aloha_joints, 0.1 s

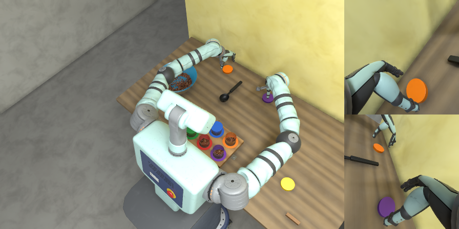R joints 90 28 -62 59 91 -68 31, 674 -3 96, -2 0 -100, 80 60 -1, 74, tips 13 -4 105, 18 83 106, 4 83 105. L joints 73 47 -44 57 82 -68 28, 719 285 57, 0 0 -100, -98 19 0, 72, tips 12 4 104, 17 -79 107, 4 -83 105. Torso joints 193. Base. Camera -184 -394 1292, 31 46 -83, 70 -70 -13
[1.267, 0.823, -0.773, 0.987, 1.434, -1.190, 0.485, 0.90, 0.012, 0.004, 0.104, 0.017, -0.079, 0.107, 0.004, -0.083, 0.105, 1.563, 0.497, -1.079, 1.036, 1.581, -1.187, 0.548, 0.92, 0.013, -0.004, 0.105, 0.018, 0.083, 0.106, 0.004, 0.083, 0.105, 0.193, 0.000, 0.000, 0.000]

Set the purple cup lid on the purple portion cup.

[1.266, 0.824, -0.773, 0.989, 1.435, -1.190, 0.485, 0.90, 0.012, 0.004, 0.104, 0.018, -0.083, 0.105, 0.004, -0.083, 0.105, 1.535, 0.448, -1.083, 0.938, 1.531, -1.120, 0.487, 0.91, 0.013, -0.004, 0.105, 0.018, 0.083, 0.106, 0.004, 0.082, 0.105, 0.193, 0.000, 0.000, 0.000]
